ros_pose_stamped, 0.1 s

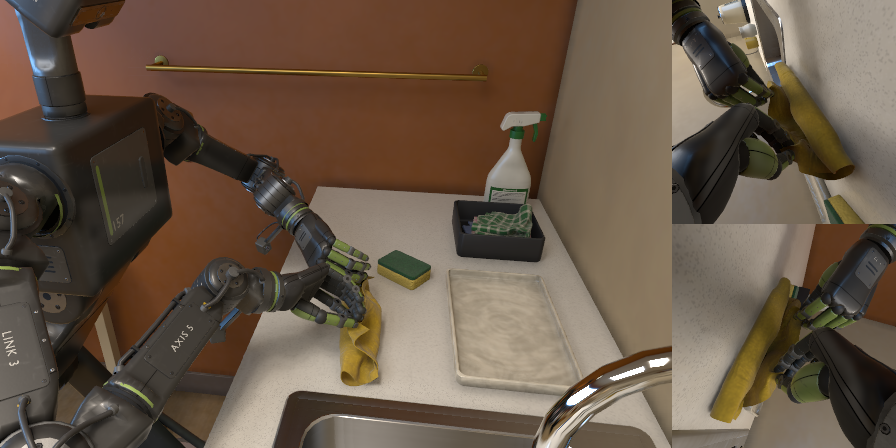R 476 -66 981, 87 -8 -49, 10 100 0, 0, tips 13 45 122, 21 56 126, 4 53 124, -12 50 122, -27 51 109. L 473 68 981, 87 7 -48, -8 100 0, 0, tips 17 -43 123, 22 -58 126, 4 -57 125, -12 -52 121, -27 -54 109. Base. Camera 538 -699 1483, -12 88 -46, 99 14 0
right_pose: {position: {x: 0.4759, y: -0.0656, z: 0.9812}, orientation: {x: 0.042, y: 0.862, z: -0.024, w: 0.505}}
right_gripper: {position: 0.0000}
right_thumb: {thumb_x: 0.0134, thumb_y: 0.0448, thumb_z: 0.1222}
right_index: {index_x: 0.0209, index_y: 0.0558, index_z: 0.1255}
right_middle: {middle_x: 0.0040, middle_y: 0.0529, middle_z: 0.1244}
right_ring: {ring_x: -0.0123, ring_y: 0.0497, ring_z: 0.1219}
right_little: {little_x: -0.0272, little_y: 0.0514, little_z: 0.1090}
left_pose: {position: {x: 0.4735, y: 0.0677, z: 0.9811}, orientation: {x: -0.038, y: 0.860, z: 0.020, w: 0.509}}
left_gripper: {position: 0.0000}
left_thumb: {thumb_x: 0.0166, thumb_y: -0.0434, thumb_z: 0.1227}
left_index: {index_x: 0.0216, index_y: -0.0581, index_z: 0.1261}
left_middle: {middle_x: 0.0042, middle_y: -0.0573, middle_z: 0.1246}
left_ring: {ring_x: -0.0124, ring_y: -0.0518, ring_z: 0.1214}
left_little: {little_x: -0.0270, little_y: -0.0537, little_z: 0.1092}
base: {forward: 0.0000, left: 0.0000, turn_left: 0.000}

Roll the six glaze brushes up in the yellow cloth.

right_pose: {position: {x: 0.4664, y: -0.0662, z: 0.9791}, orientation: {x: 0.042, y: 0.855, z: -0.024, w: 0.516}}
right_thumb: {thumb_x: 0.0160, thumb_y: 0.0494, thumb_z: 0.1209}
right_index: {index_x: 0.0203, index_y: 0.0499, index_z: 0.1235}
right_middle: {middle_x: 0.0040, middle_y: 0.0520, middle_z: 0.1245}
right_ring: {ring_x: -0.0123, ring_y: 0.0500, ring_z: 0.1219}
right_little: {little_x: -0.0275, little_y: 0.0518, little_z: 0.1090}
left_pose: {position: {x: 0.4660, y: 0.0679, z: 0.9783}, orientation: {x: -0.039, y: 0.853, z: 0.023, w: 0.520}}
left_thumb: {thumb_x: 0.0175, thumb_y: -0.0600, thumb_z: 0.1155}
left_index: {index_x: 0.0203, index_y: -0.0432, index_z: 0.1201}
left_middle: {middle_x: 0.0041, middle_y: -0.0525, middle_z: 0.1224}
left_ring: {ring_x: -0.0124, ring_y: -0.0520, ring_z: 0.1214}
left_little: {little_x: -0.0270, little_y: -0.0544, little_z: 0.1092}
base: {forward: -0.0001, left: -0.0001, turn_left: 0.000}
